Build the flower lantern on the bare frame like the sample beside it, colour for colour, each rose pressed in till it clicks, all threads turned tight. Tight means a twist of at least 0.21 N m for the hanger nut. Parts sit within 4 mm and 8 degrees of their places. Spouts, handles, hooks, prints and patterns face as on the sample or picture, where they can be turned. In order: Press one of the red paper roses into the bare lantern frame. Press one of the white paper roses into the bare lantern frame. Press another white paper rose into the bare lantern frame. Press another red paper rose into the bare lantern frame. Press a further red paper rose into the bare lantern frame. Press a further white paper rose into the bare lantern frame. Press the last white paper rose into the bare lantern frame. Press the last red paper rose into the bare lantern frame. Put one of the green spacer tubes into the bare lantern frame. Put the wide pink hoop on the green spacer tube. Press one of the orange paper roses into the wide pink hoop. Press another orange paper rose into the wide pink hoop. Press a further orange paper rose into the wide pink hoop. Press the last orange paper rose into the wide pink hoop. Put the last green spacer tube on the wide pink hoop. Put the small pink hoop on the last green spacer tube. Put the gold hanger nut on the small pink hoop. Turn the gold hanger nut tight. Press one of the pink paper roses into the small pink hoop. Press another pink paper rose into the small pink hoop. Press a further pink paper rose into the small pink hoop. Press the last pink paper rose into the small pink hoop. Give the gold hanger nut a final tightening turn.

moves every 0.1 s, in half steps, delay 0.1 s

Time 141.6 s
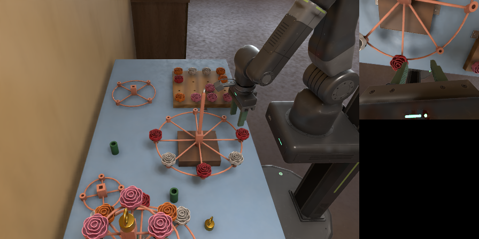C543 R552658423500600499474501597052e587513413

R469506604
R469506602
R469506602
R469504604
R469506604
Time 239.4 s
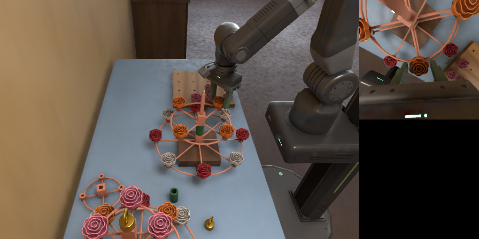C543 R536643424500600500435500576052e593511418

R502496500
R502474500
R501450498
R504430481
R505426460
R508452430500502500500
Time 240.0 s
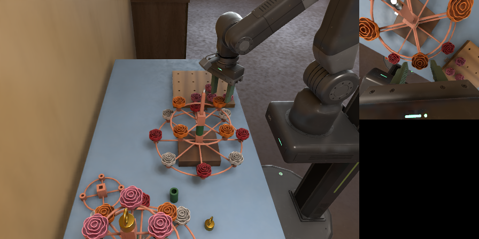C543 R537633423500600500435500576052e602509419

R509486409
R499512400
R484522399
R467528403500502500500
R452528409
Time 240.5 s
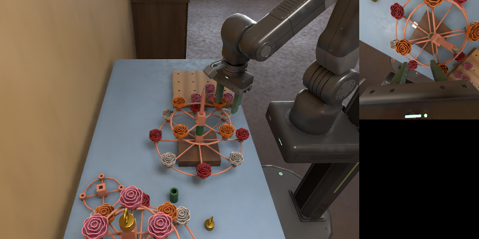C543 R537629400500600500436500577052e604509414

R441528415
R434528421498502500500
R429528426
R426530431
R427536435
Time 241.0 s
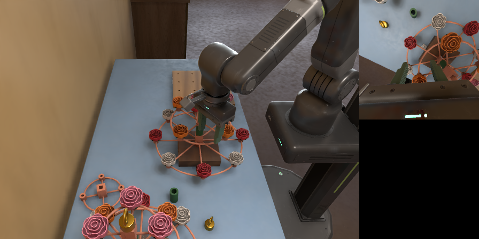C543 R521636377500600501437500578052e586516400

R430542437498502500500
R437554441
R445566449
R458578461
R469582474
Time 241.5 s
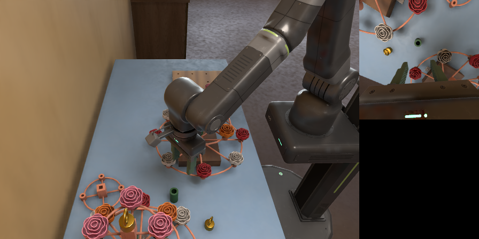C543 R503650361500600500438500578052e567529385

R483570488499502502500
R495552495
R500526500
R502508501500500500500
hold
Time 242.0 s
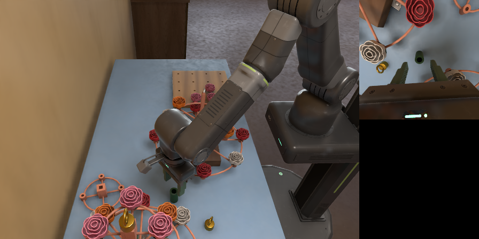C543 R498666356500600500438500579052e558539378

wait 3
R501496504
hold
hold
R502498501
hold
hold
R502514501500500500494
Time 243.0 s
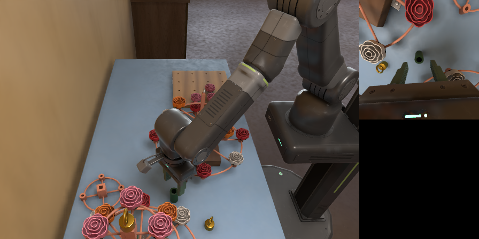C543 R498666357500600500438500579052e558539378

R502532501
R502544501
R502544501
R502538501
R503528503
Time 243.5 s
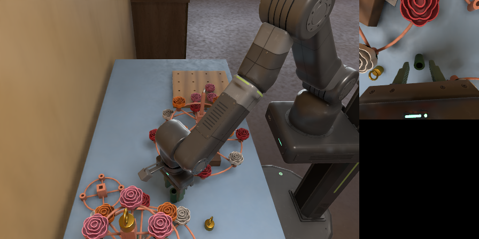C543 R499675356500600500438500579046e554544376

R502514501
hold
R500498502
R500498502500500500473
hold
R502498501
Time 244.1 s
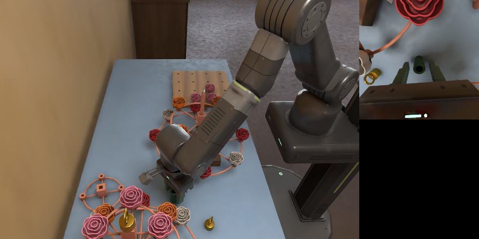C543 R499678357500600500438500579046e553546375

hold
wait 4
R500498502500500500495
hold
hold
R502498501
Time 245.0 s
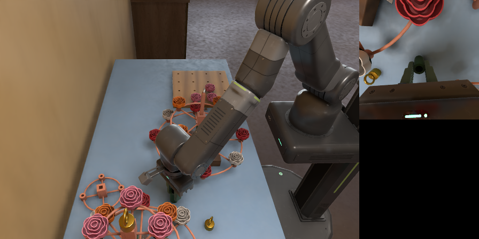C543 R499678357500600500438500579024e552546375

hold
R502494501
R502472501
R505446505
R516424515
R529412528
R542408539
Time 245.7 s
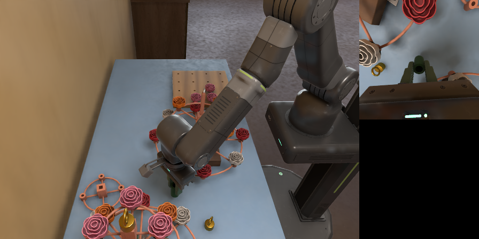C543 R500668358500600500438500579024e557540378

R549410544
R552414547
R552418547
R553418549
R553418551
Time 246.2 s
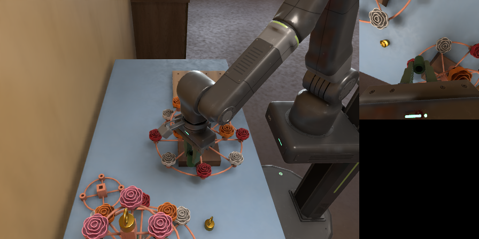C543 R512645369500600500438500579024e575522392

R550416554
R544416555
R535416560
R525418564
R510420570
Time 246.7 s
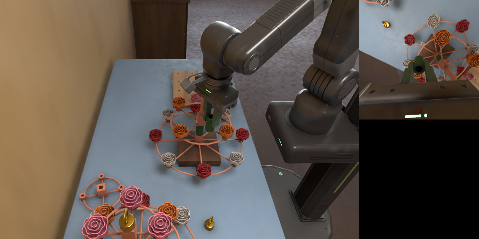C543 R524623383500600500438500579024e596511408

R495422573
R479432575
R472446572
R476482553
R487512530
